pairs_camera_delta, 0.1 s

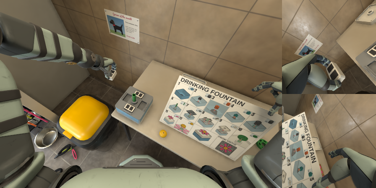R 446 24 442, 0 53 85, 0 -85 53, 81, tips 13 -11 103, 20 89 104, 5 90 105, -8 34 56. L -159 -110 640, 0 53 85, -34 80 -50, 50, tips 13 -8 105, 20 -70 105, 5 -70 105, -8 -36 47. Base. Head 0 57. Camera 700, 0 -54 -84

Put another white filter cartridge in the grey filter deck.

R: position x=+0 y=+0 z=+0 thumb thumb_x=+0 thumb_y=+0 thumb_z=+0 index index_x=+0 index_y=+0 index_z=+0 middle middle_x=+0 middle_y=+0 middle_z=+0 ring ring_x=+0 ring_y=+0 ring_z=+0 | L: position x=+20 y=+14 z=-8 rotation rx=-0.1 ry=+1.3 rz=+2.1 grip=-14 thumb thumb_x=+1 thumb_y=-18 thumb_z=-2 index index_x=-1 index_y=+9 index_z=+0 middle middle_x=+0 middle_y=+9 middle_z=-1 ring ring_x=+0 ring_y=+0 ring_z=+0 | base forward=+0 left=+0 turn_left=+0.0 | head pan=-0.1 tilt=+0.0
